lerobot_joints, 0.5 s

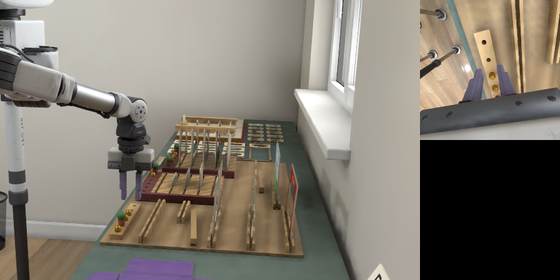R joints 86 104 -102 142 -91 72 -35, 526 -89 68, 0 0 -100, 100 0 0, 27. Torso joints 606. Base. Camera 816 -1447 526, -6 97 -22, 100 7 3
{"j1.pos": 85.7, "j2.pos": 104.1, "j3.pos": -102.1, "j4.pos": 142.1, "j5.pos": -91.0, "j6.pos": 71.5, "j7.pos": -34.7, "grip.pos": 24, "t1.pos": 605.6, "forward.pos": 0.0, "left.pos": 0.0, "turn_left.pos": 0.0}

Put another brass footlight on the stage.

{"j1.pos": 89.9, "j2.pos": 104.5, "j3.pos": -102.5, "j4.pos": 140.5, "j5.pos": -90.6, "j6.pos": 71.1, "j7.pos": -40.7, "grip.pos": 24, "t1.pos": 605.6, "forward.pos": -0.1, "left.pos": -0.1, "turn_left.pos": 0.0}
